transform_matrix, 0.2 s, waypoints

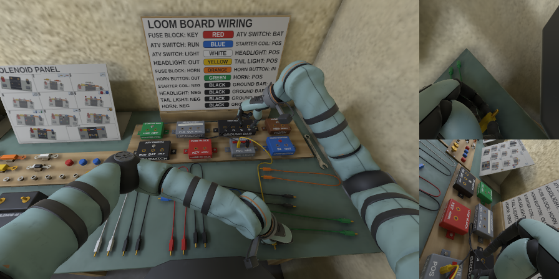R 520 -150 173, 9 -5 -99, 50 86 0, 12, tips 13 22 105, 13 57 105, 5 37 62. L 213 -191 -2, -5 1 -100, 4 100 0, 2, tips 15 -28 89, 16 -48 90, 5 -36 58. Base. Head -3 43. Camera 122 -6 544, 67 -4 -74, -5 -100 0
right matrix: -0.860 0.502 0.092 0.520 0.499 0.865 -0.054 -0.150 -0.106 0.000 -0.994 0.173; gripper: 0.012; thumb: 0.013 0.022 0.105; index: 0.013 0.057 0.105; middle: 0.005 0.037 0.062
left matrix: -0.998 0.037 -0.050 0.213 0.036 0.999 0.006 -0.191 0.050 0.004 -0.999 -0.002; gripper: 0.002; thumb: 0.015 -0.028 0.089; index: 0.016 -0.048 0.090; middle: 0.005 -0.036 0.058
base: 0.000 0.000 0.000
head: -0.052 0.748

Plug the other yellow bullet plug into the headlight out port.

right matrix: -0.860 0.502 0.092 0.519 0.499 0.865 -0.055 -0.150 -0.107 -0.001 -0.994 0.172; index: 0.012 0.057 0.106
left matrix: -0.998 0.037 -0.050 0.213 0.036 0.999 0.006 -0.191 0.050 0.004 -0.999 0.001; gripper: 0.000; thumb: 0.016 -0.035 0.086; index: 0.016 -0.042 0.088; middle: 0.005 -0.036 0.055
